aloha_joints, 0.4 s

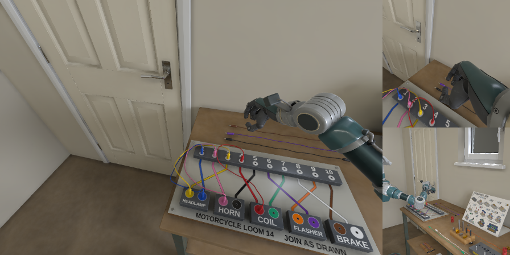R joints 59 48 -50 111 61 -60 49, 581 -60 1016, 7 45 -89, 96 20 18, 8, tips 17 30 107, 18 64 108, 6 43 74, -10 40 66, -22 39 60. Torso joints 665. Base. Camera 133 16 1391, 70 18 -69, 24 -97 0
[1.037, 0.836, -0.879, 1.932, 1.068, -1.051, 0.852, 0.09, 0.017, 0.030, 0.107, 0.018, 0.064, 0.108, 0.006, 0.043, 0.074, -0.010, 0.040, 0.066, -0.022, 0.039, 0.060, 0.665, 0.000, 0.000, 0.000]

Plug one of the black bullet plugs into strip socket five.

[1.075, 0.723, -0.917, 1.925, 0.823, -1.278, 1.222, 0.09, 0.017, 0.030, 0.107, 0.018, 0.064, 0.108, 0.006, 0.043, 0.075, -0.010, 0.040, 0.065, -0.021, 0.039, 0.060, 0.665, 0.000, 0.000, 0.000]
